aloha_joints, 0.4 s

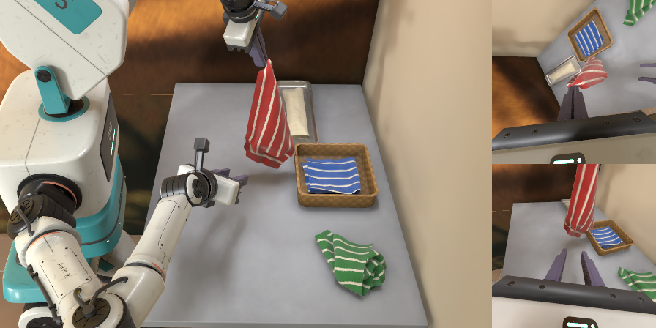R joints 118 61 -111 138 -101 32 29, 413 -43 156, 42 69 -58, 85 -52 0, 36. L joints 148 2 -121 62 -56 105 15, 490 116 367, 27 37 -89, -40 -80 -45, 2. Torso joints 301. Base. Camera 357 -829 938, 8 72 -68, 99 -10 0
[2.591, 0.037, -2.110, 1.085, -0.973, 1.834, 0.265, 0.02, 2.065, 1.061, -1.934, 2.402, -1.769, 0.554, 0.509, 0.28, 0.301, 0.000, 0.000, 0.000]

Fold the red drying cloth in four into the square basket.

[2.600, 0.006, -2.170, 1.042, -0.898, 1.820, 0.530, 0.02, 2.065, 1.061, -1.935, 2.403, -1.771, 0.553, 0.510, 0.28, 0.301, 0.000, 0.000, 0.000]
